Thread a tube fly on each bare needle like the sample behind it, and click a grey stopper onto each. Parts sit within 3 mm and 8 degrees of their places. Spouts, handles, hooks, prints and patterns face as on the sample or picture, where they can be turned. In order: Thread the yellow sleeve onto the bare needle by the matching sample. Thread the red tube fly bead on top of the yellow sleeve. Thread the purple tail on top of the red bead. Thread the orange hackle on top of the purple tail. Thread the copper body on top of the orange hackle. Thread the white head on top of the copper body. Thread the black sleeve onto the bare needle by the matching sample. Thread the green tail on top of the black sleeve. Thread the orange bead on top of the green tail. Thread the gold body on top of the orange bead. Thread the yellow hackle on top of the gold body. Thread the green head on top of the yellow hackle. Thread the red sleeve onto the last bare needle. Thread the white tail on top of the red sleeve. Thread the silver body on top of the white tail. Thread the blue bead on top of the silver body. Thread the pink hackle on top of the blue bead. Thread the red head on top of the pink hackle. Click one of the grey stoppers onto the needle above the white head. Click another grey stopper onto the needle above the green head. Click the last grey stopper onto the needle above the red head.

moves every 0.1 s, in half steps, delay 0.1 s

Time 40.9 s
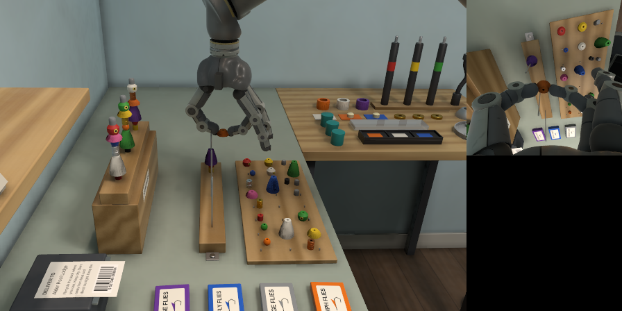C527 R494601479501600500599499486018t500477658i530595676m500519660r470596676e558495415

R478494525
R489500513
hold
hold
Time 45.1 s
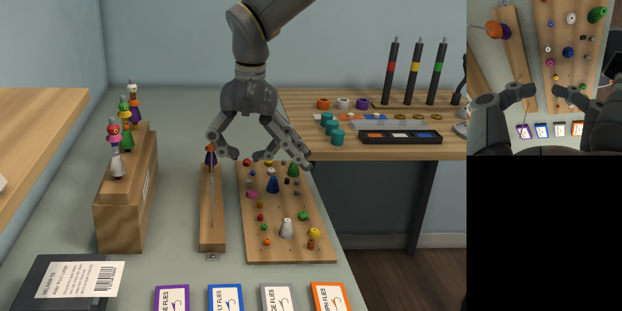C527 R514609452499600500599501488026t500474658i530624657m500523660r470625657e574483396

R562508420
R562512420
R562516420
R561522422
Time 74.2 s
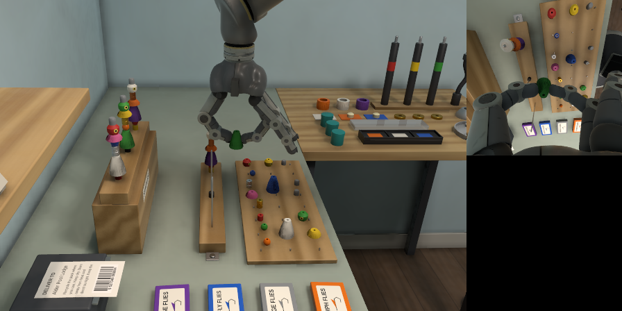C527 R500599462501600500599499488016t500478658i530618663m500518660r470616664e566488402

R450480464
R466490476
R480498487
R490502495
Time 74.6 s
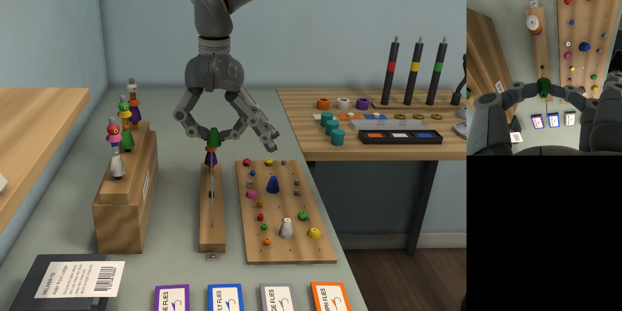C527 R492597456501600500599499488016t500478658i530618663m500518660r470616664e564491401

hold
hold
hold
R502506501
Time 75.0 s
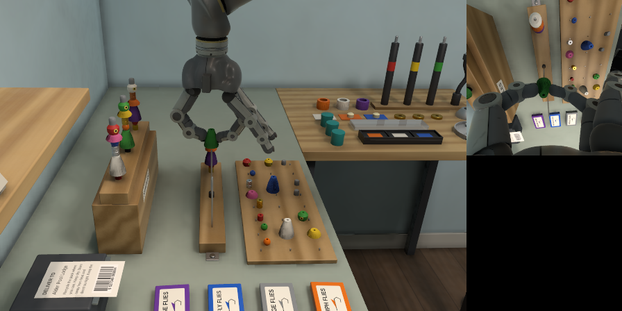C527 R491597456500600500599500488016t500478658i530618663m500518660r470616664e564491401

R502514499
R502516499
R500516500
R500524500
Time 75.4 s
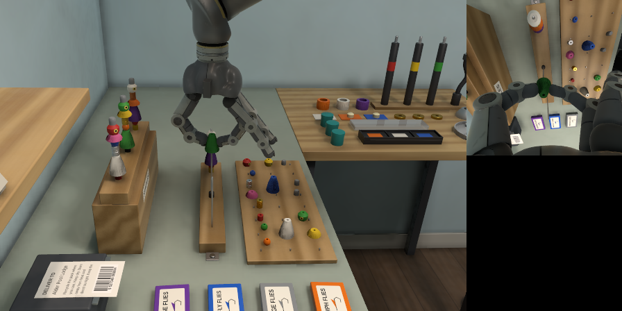C527 R491601456500600500599500488016t500478658i530618663m500518660r470616664e563492400

R500538500
R500558500
R501572502
R501574502
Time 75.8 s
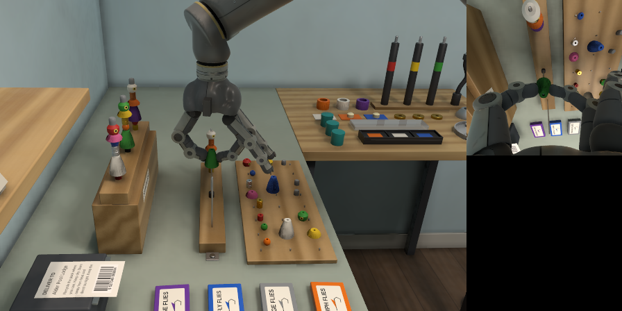C527 R492614456501600500599499488016t500478658i530618663m500518660r470616664e559498401

R500568500
R500548500
R500528500
R502512499
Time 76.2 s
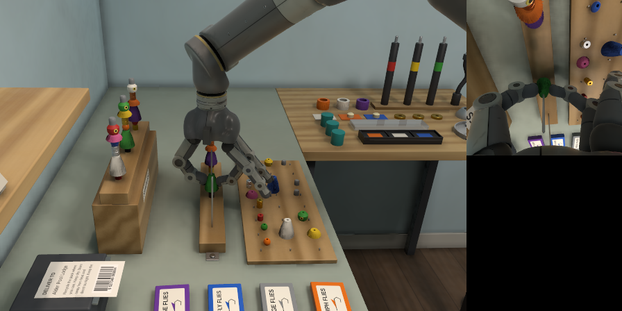C527 R491624456501600500599499488016t500478658i530618663m500518660r470616664e555503401

hold
hold
hold
R500498500t500501500i500501499m500499500
R500494500t500500499i500501500m500499500
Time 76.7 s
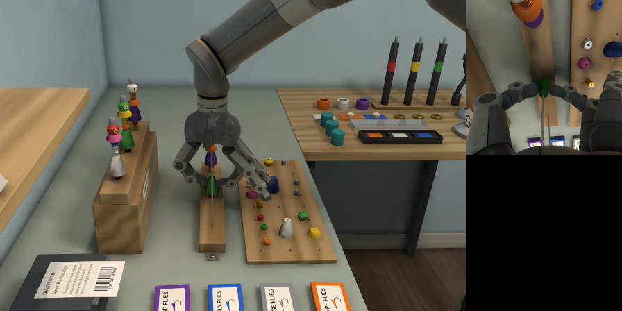C527 R492624456500600500599500488016t500478658i530617663m500518660r470616664e555504401

R500484500t500498500m500502500
R500470500t500497500i500501499m500503500
R500442500t500496500m500504500
R500418500t500497500i500501499m500504500r500502499
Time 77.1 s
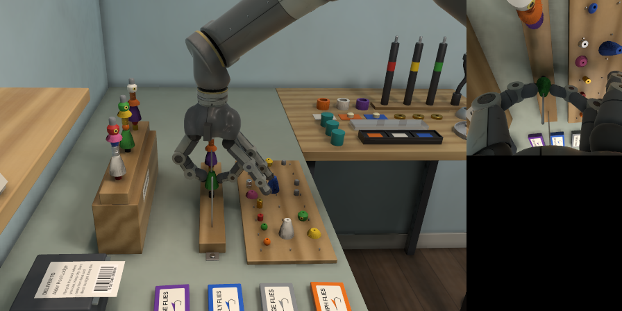C527 R491617456500600500599500488021t500476658i530618663m500520661r470616664e558500400

R502416499t500499500i500504497r500505496
R507428494i500505496r500507495
R521450473i500505495r500506495
R540470449i500503497
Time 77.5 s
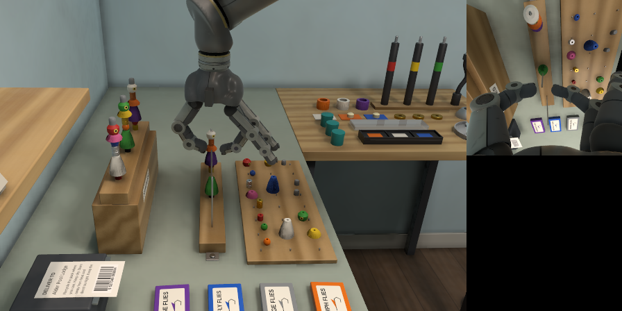C527 R494601453500600500599500488025t500475658i530623659m500523661r470623658e565491399

R553494433r500501499
R559514423i500505496r500504496
R560528420r500505496
R559538423
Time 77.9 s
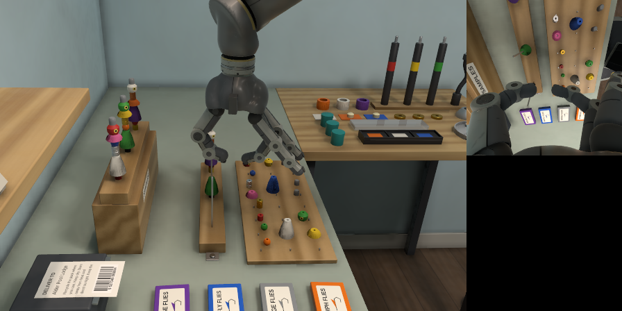C527 R506603437500600500599500488025t500475658i530623658m500523661r470622660e577484388

R556550428i500501499
R552560435r500501499
R540562451
R526560468
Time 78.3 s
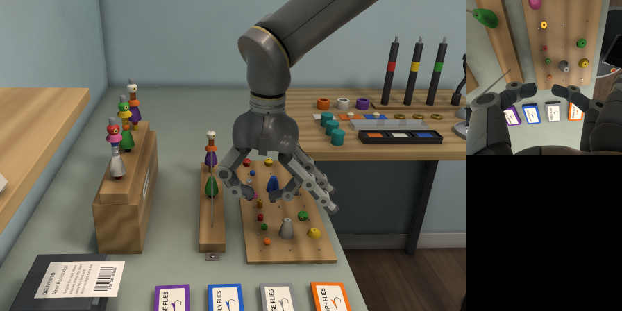C527 R518617422500600500599500488025t500475658i530625657m500523661r470625657e582484380

R513546482
R506528492
R502512499
R501504502
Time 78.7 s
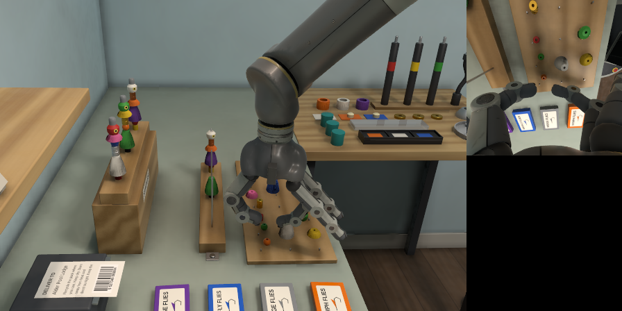C527 R519622421500600500599500488025t500475658i530625657m500523661r470625657e580487379

hold
hold
R500510500m500499499
R500522500t500503499i500498502m500494498r500498502
R498530501t500502500i500499500m500498500r500499500
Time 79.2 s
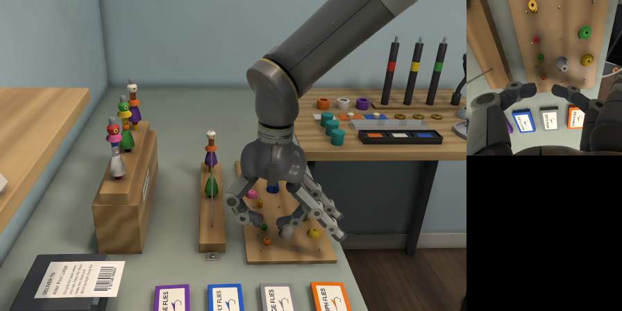C527 R519624421500600500599500488025t500475658i530625657m500523660r470625657e578489379

R498532501t500504498i500498502m500493497r500498502
R500530500t500501500i500501499m500501500r500500499
R502524499i500504496r500504496
R502516499i500503497m500503502r500504496
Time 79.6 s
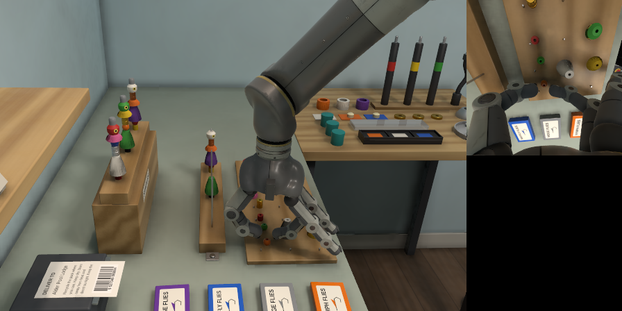C527 R519631420500600500599500488018t500477657i530622659m500518659r470621660e575492378

R500508500i500503497
R500502500
Ri500504496r500505496
hold
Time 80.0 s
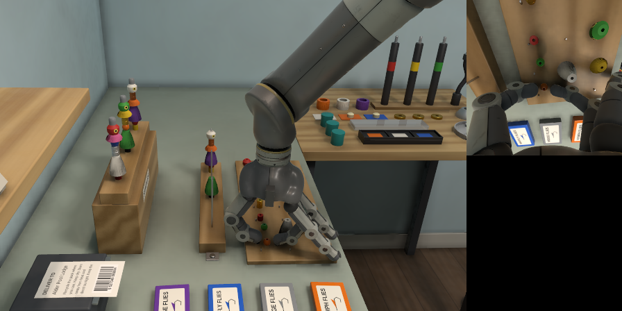C527 R519633421500600500599500488020t500477658i530622659m500521660r470622660e574493378

R500500500
Rt500504501i500503497m500495500r500501499
Rt500505501
Rt500505500i500503497m500495500
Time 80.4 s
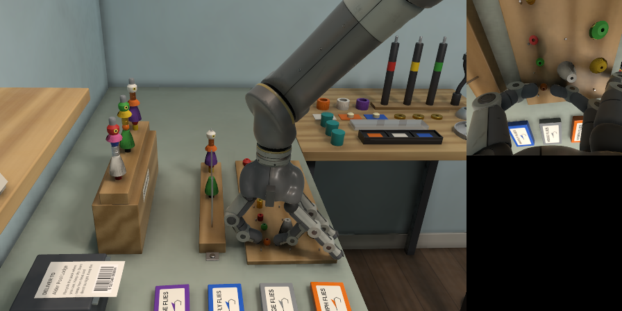C527 R519633421500600500599500488017t500478658i530622660m500519660r470625656e574493378

Rt500504500m500495500
Rt500504500m500495500
Rm500495500
Rt500499499m500499499
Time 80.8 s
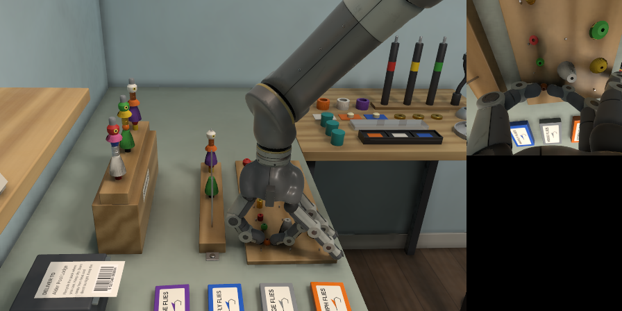C527 R519633421500600500599500488008t500483659i530621660m500514661r470625656e574493378

R500502500t500500498i500501499m500497497r500496503
Ri500499501r500494505
R501494502t500502499i500498502m500496499r500493506
R501484502i500498501m500497500r500492506
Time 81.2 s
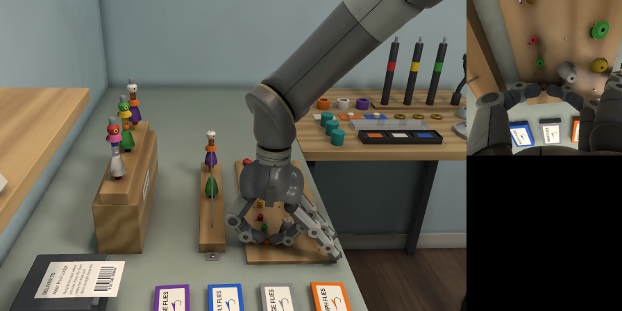C527 R519633421500600500599500488007t500482657i530619662m500513659r470621660e574493378

R500468500i500498501r500492506
R499452502i500499501
R488434516500498500500i500495504r500496503
R476422532500496500500
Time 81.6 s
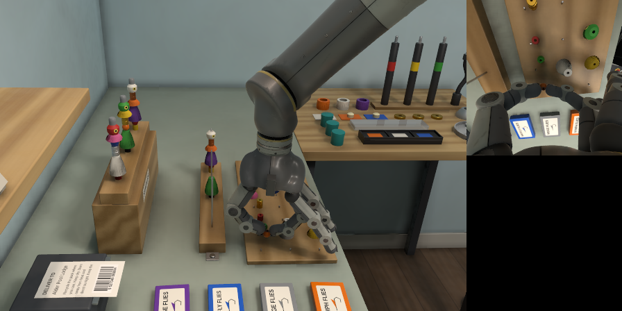C527 R519624421500600500599500488007t500482658i530618663m500512660r470613666e579487380

R462426548500494500500i500498501r500498501
R453438559500490500500
R445448570500488500500i500500499
R444456572500488500500i500497502
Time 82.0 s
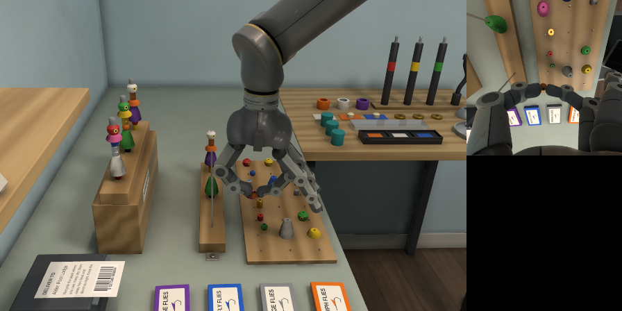C527 R510609433500600500600500495007t500482658i530614665m500512660r470610668e577484388

R442464575500488500500
R442470573500488500500
R448476567500492500500
R458484556500494500500
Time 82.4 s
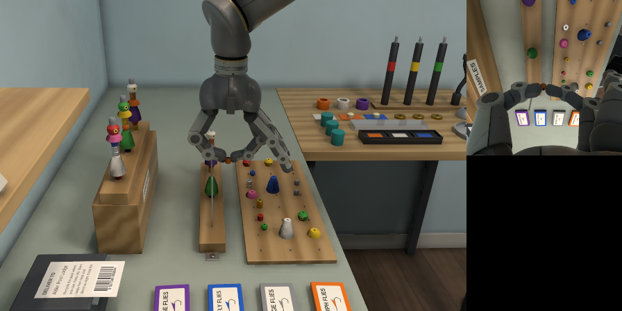C527 R497601449500600500600500504007t500482658i530611667m500512660r470611667e568488398

R471490537
R483494521
R492496509
hold
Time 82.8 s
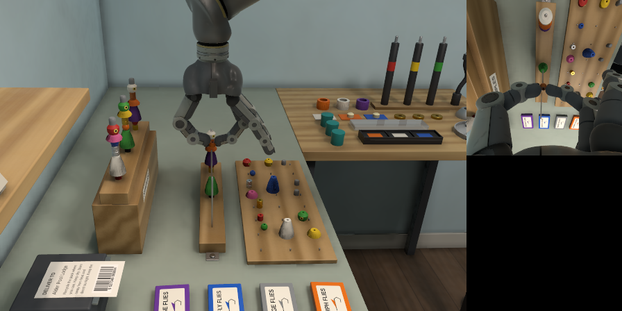C527 R491599456501600500600499506007t500482658i530611668m500512660r470611667e564490403

R500500500501500502500
hold
hold
R501506498
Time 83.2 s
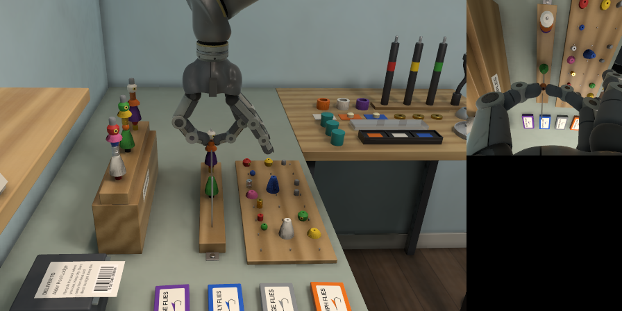C527 R491599456500600500600500506007t500482658i530611668m500512660r470611667e564490403

R501514496
R501516496
R502516499
R502526499
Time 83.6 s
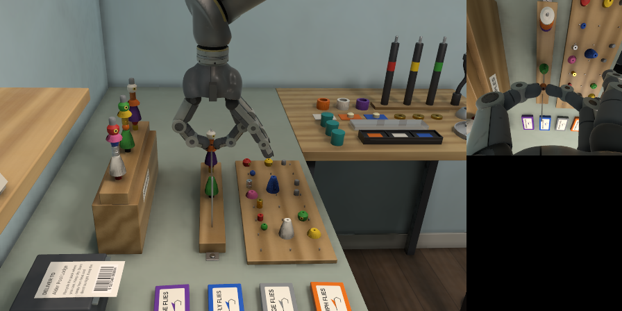C527 R492602456500600500600500506007t500482658i530611668m500512660r470611667e564491402

R500538500
R498552501
R500558500
R501548502
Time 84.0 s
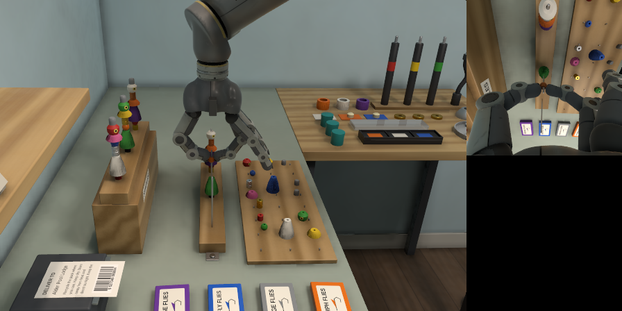C527 R492613456500600500600500506007t500482658i530611668m500512660r470611667e560496402

R501528502
R500512500
hold
R500500500
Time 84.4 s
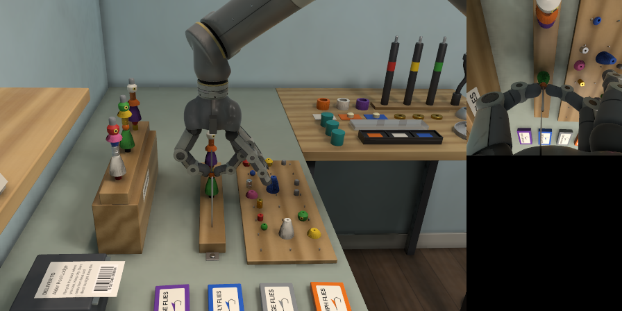C527 R491617456500600500600500506007t500482658i530611668m500512660r470611667e558498402

hold
hold
R500498500t500501500m500499500
R500496500t500499500m500501500
R500488500t500498500m500502500
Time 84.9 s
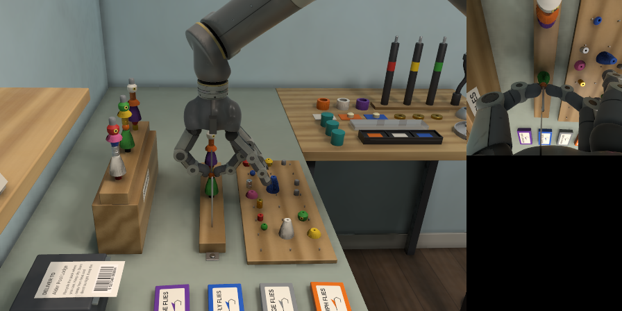C527 R492616456500600500600500506007t500482658i530611668m500513661r470611667e559498402

R500474500t500496500m500504500
R500448500t500497500i500505496m500505500r500505497
R502426499i500509493r500509493
R510422499i500511492r500511492
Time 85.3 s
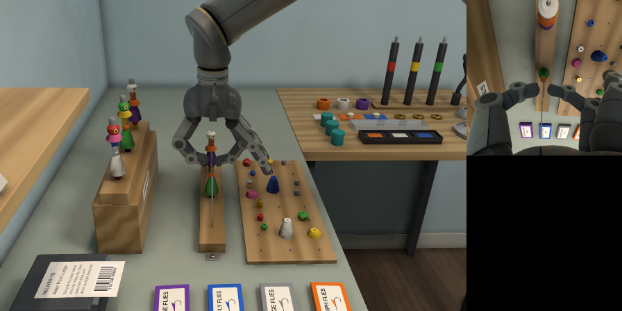C527 R492606456499600500600500506014t500479658i530614665m500517660r470614665e563493402

R522434498i500509493r500509493
R541466497r500506495
R559498494i500502498r500503497
R568530491t500501500i500504496
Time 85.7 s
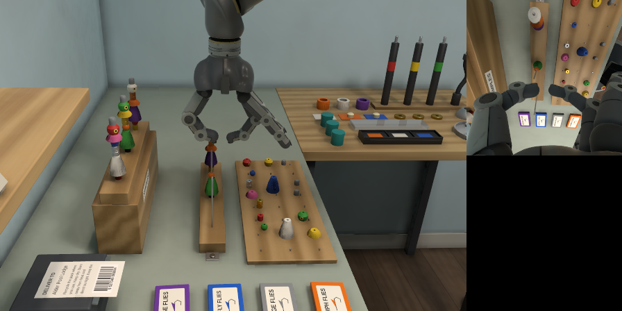C527 R502598454499600500600501506015t500479658i530621661m500518661r470623658e571484401

R570554490
R562570493
R552576493r500501500
R536572496
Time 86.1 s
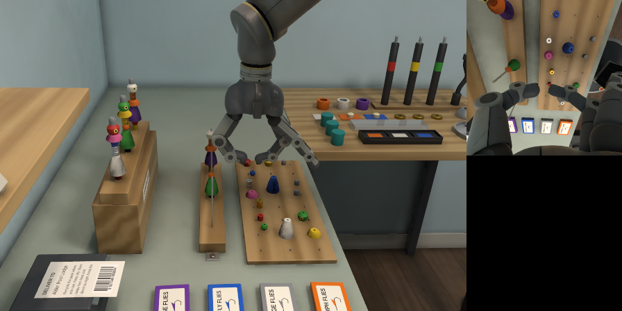C527 R514612453500600500600500506015t500480658i530621660m500518661r470624657e572483399

R522560498
R511542501
R504528501
R502512499
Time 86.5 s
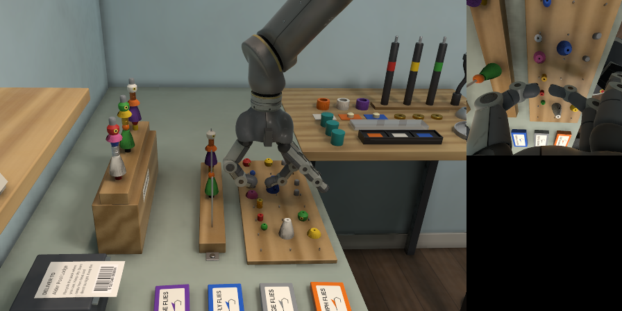C527 R517622453500600500600500506015t500480658i530621660m500518661r470625657e568487400

hold
hold
hold
R500514500
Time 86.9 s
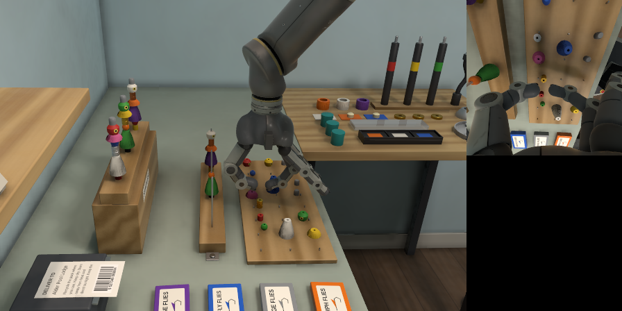C527 R517622453500600500600500506015t500480658i530621660m500518661r470625657e568487399

R500526500
R500532500
R500530500
R500522500
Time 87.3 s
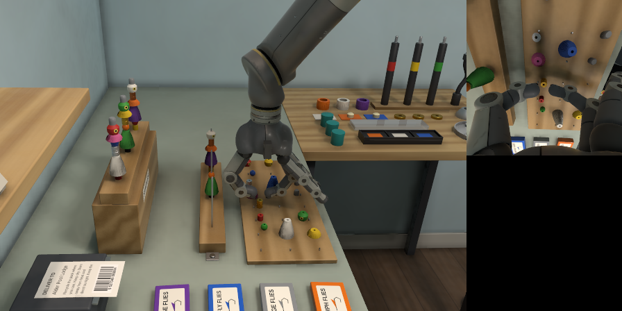C527 R517630452500600500600500506015t500480658i530621660m500518661r470625657e565491400

R500512500
hold
hold
R500500500
